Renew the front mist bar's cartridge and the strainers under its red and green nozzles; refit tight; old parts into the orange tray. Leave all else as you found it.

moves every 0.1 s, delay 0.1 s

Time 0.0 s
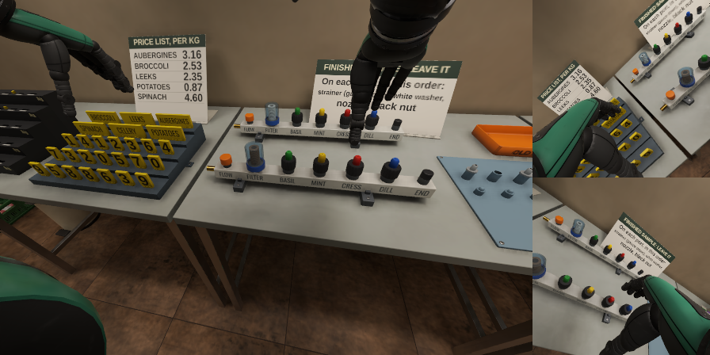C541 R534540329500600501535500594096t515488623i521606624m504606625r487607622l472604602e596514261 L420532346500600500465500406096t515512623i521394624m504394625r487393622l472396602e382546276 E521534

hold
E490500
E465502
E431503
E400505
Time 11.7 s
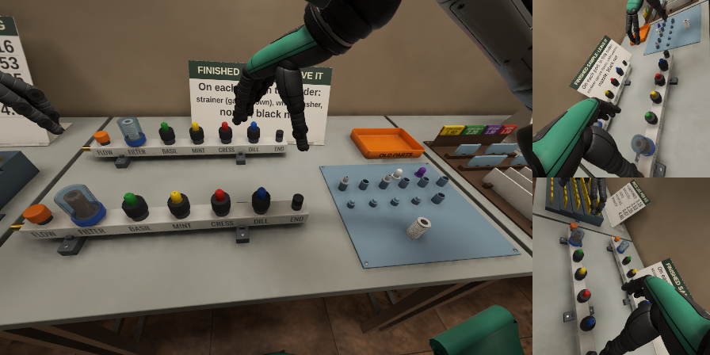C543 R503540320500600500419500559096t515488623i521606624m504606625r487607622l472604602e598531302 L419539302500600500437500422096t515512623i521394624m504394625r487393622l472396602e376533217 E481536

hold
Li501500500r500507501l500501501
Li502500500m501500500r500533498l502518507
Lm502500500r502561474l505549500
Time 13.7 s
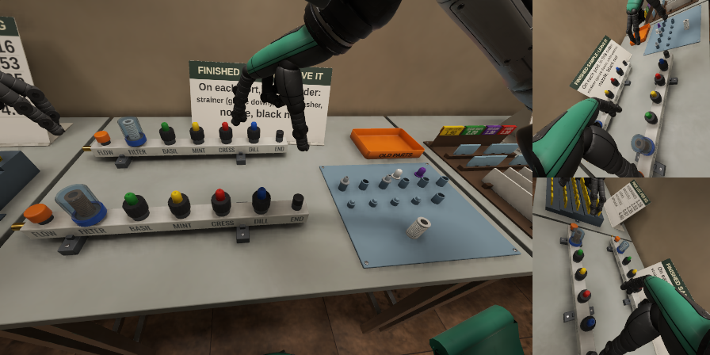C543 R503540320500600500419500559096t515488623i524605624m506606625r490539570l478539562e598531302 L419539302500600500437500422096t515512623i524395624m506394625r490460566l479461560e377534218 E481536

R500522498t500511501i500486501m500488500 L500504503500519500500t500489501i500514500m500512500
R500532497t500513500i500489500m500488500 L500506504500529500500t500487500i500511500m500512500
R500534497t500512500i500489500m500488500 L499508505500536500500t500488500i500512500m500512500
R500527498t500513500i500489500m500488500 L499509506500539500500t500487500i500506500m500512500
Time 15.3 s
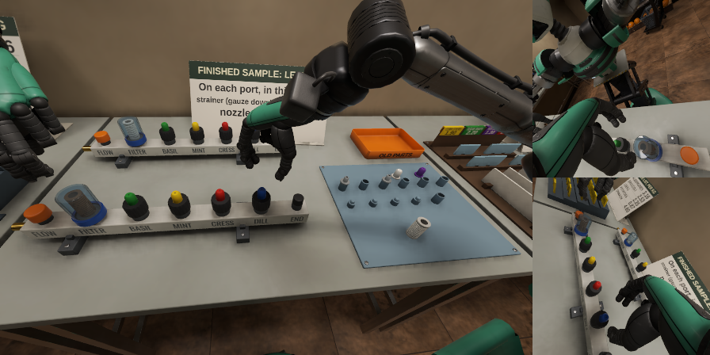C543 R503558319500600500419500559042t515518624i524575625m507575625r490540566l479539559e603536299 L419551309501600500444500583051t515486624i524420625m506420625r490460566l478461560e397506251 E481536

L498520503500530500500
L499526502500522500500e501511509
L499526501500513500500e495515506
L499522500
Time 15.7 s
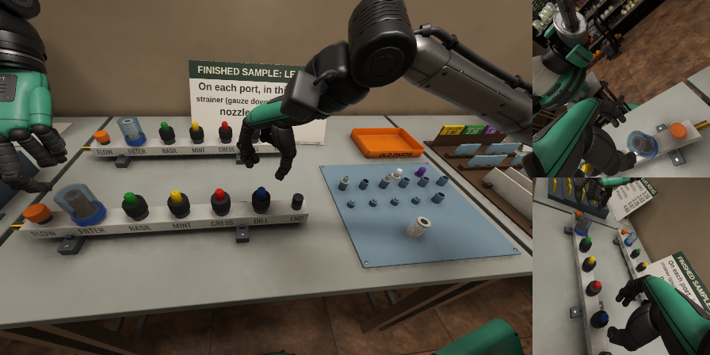C543 R503557319500600500419500559042t515518624i524575625m507575625r490540566l479539559e603536298 L418559311500600500483500599051t515486624i524420625m506420625r490460566l478461560e404502256 E481536

L500514500
L501505500
L501500500500501500500
hold
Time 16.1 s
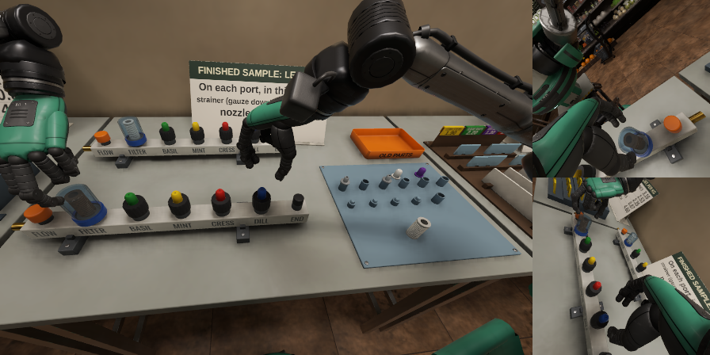C543 R503558319500600500419500559042t515518624i524575625m507575625r490540566l479539559e603536298 L418565311500600500487500599051t515486624i524420625m506420625r490460566l478461560e403505257 E481536

hold
L501505499
L503512498
L503516498
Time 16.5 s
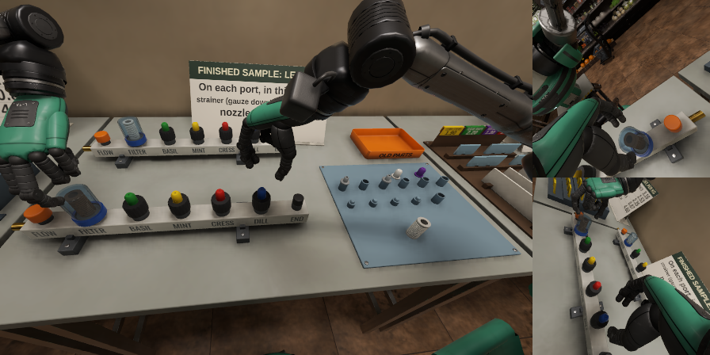C543 R503558319500600500419500559042t515518624i524575625m507575625r490540566l479539559e603536298 L418566311501600500488500599051t515486624i524420625m506420625r490460566l478461560e403506257 E481536

L501516499
L500511500
L500504500
hold
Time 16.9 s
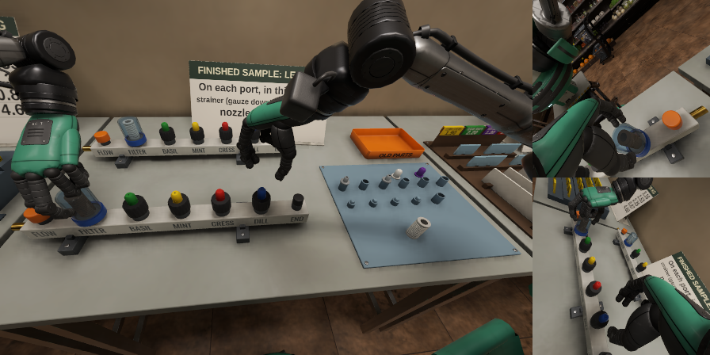C543 R503558319500600500419500559042t515518624i524575625m507575625r490540566l479539559e603536298 L419572311501600500488500599051t515486624i524420625m506420625r490460566l478461560e402508257 E481536

hold
hold
L500500500500499501500t500499500
L500500500500498501500t500493500i500506500m500506500
L500500500500497500500t500489500i500511500m500511500
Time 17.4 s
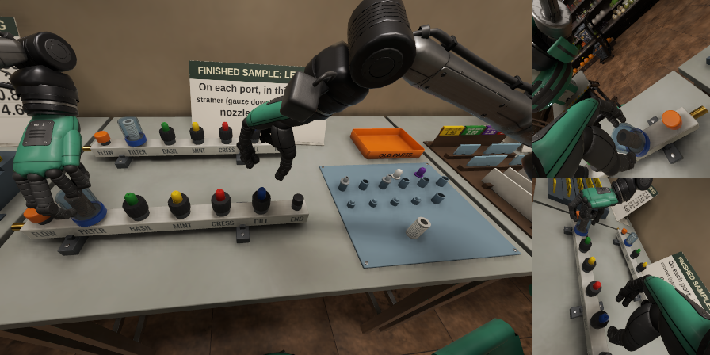C543 R503558319500600500419500559042t515518624i524575625m507575625r490540566l479539559e603536298 L419573311500600500487500599050t515486624i524420625m506420625r490460566l478461560e402508257 E481536

L500500499500492500500t500495500i500502500m500502500r500500499
L500499499500487500500t501481496i499506499m500505498r500500497l501500498
L500500499500479499500t504463489i498514497m500512495e490508495
L500500499500470499500t506455482i498520494m500518493r500500497l501500497
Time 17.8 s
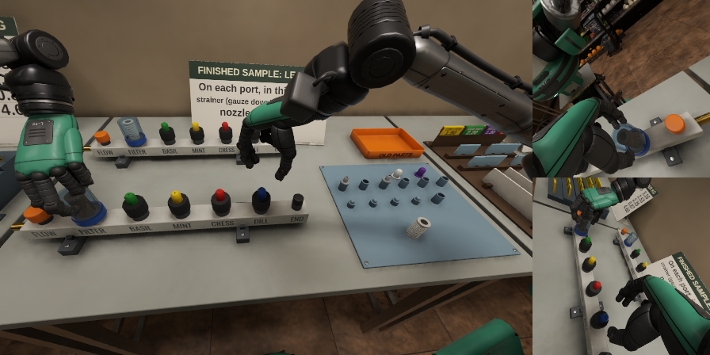C543 R503558319500600500419500559042t515518624i524575625m507575625r490540566l479539559e603536298 L419573311500600500473500596042t513482624i524425625m506425625r490460565l479461559e401509257 E481536

L501499498500459500500t509457483r500500497l501500497e478512481
L502499498500450500500t513454481i497523493m499523492r500500497e472516475
L502499499500447499500t516454481i496522494m498523492r500500497l500500498
L502499499500446499500t516454481r500500497l500500498e470514460
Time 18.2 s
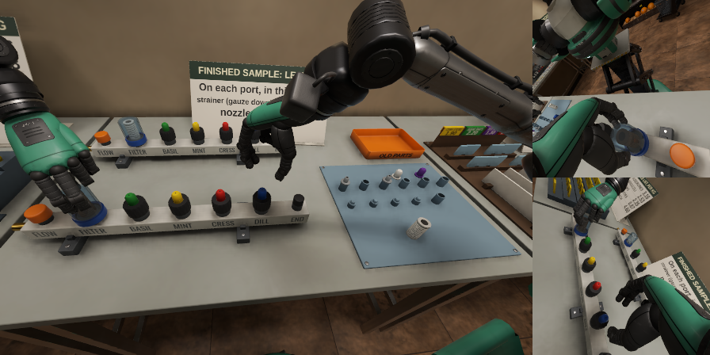C543 R503558319500600500419500559042t515518624i524575625m507575625r490540566l479539559e603536298 L419573311499600500422499562039t508480624i525427625m507425624r490460561l479461555e393514250 E481536

L501499498500446499500l500500498
L501499498500446499500m499520493r500499497l500499498
L501499497500447499500
L502499497500447498500t508454481m500519494l500499498
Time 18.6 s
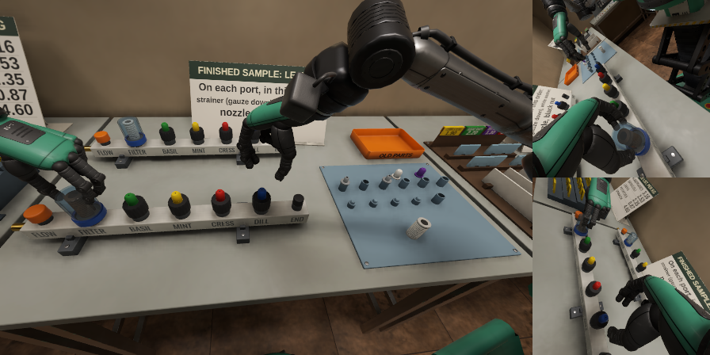C543 R503558319500600500419500559042t515518624i524575625m507575625r490540566l479539559e603536298 L418573311498600500401498488040t515481624i523425625m505427624r490460558l479460553e382518232 E481536

L503499497500448498500e491500456
L504499497500450498500t508455481m501519493r499499499l500499499
L504499497500453499500
L505499497500456499500t508456482r500498499l500499499
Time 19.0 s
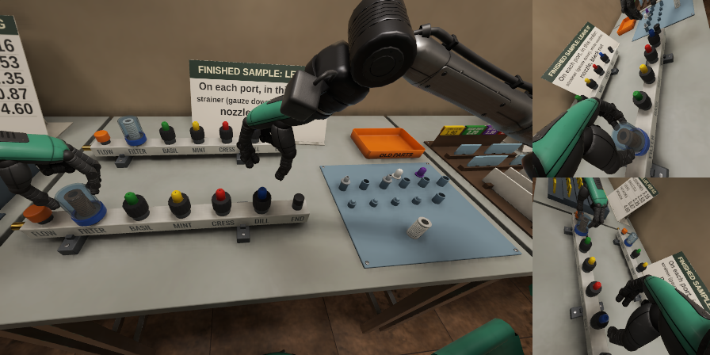C543 R503557319500600500419500559042t515518624i524575625m507575625r490540566l479539559e603536298 L418572311499600500436499423040t515481624i523425625m505427625r490459557l478459551e378519215 E481536

L506499497500458499500e499503490
L506499497500458499500e499508500
L505499498500456500500e499507509
L505500498499452500500e502496520
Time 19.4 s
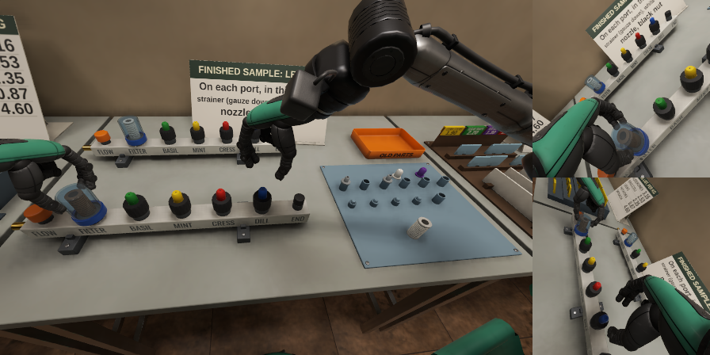C543 R503557319500600500419500559042t515518624i524575625m507575625r490540566l479539559e603536298 L418572311500600500495500400040t513480624i523425625m505426625r490457556l478458551e378520210 E481536

L505500498499449500500
L505500499499448500500
L504500499499447501500e517477547
L504500499499447501500e522479550
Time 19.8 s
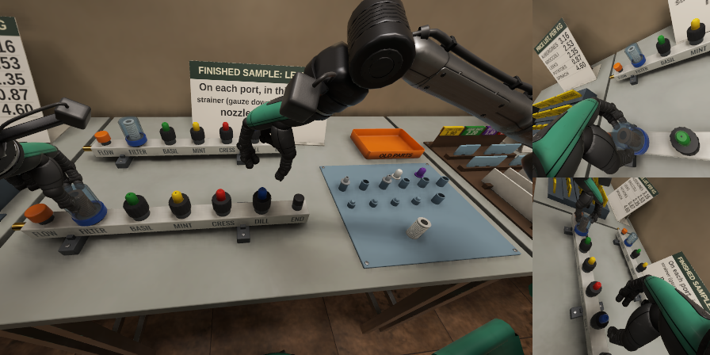C543 R503558319500600500419500559042t515518624i524575625m507575625r490540566l479539559e603536299 L418572311501600500565500424040t515480624i523424625m506426625r490457556l478458551e380516221 E481536

L503500500499447501500e526480548
L502500501499447500500t507456482i498526493m500521492
L502500501499446500500e527489539
L501500501499446500500e530487535
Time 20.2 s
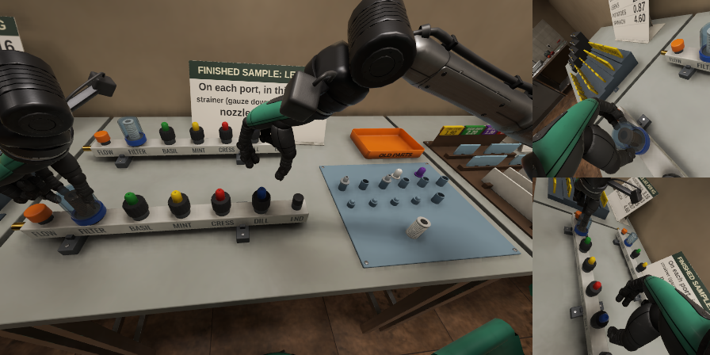C543 R503557319500600500419500559042t515518624i524575625m507575625r490540566l479539559e603536299 L418572310501600501600499492040t516480624i524424625m506426625r490457556l478458551e389509241 E481536

L501499501499450501500e529483526
R500500500 L500499501500468501500
L499499501500487500500
hold
